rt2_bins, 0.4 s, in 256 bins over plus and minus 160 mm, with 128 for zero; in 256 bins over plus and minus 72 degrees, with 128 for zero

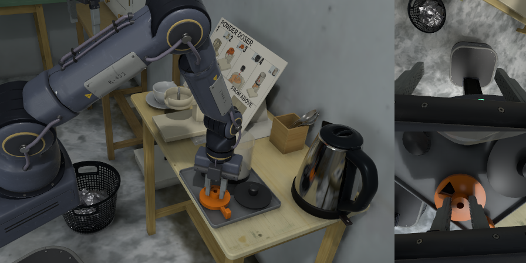R 437 -365 37, 0 0 -100, 47 -88 0, 26. L 414 164 338, 0 0 -100, 0 -100 0, 110. Base. Camera -142 -834 742, 60 56 -57, 71 -70 5

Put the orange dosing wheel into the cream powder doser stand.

0 131 133 178 128 128 122 255 128 128 128 128 128 128 0 128 128 128
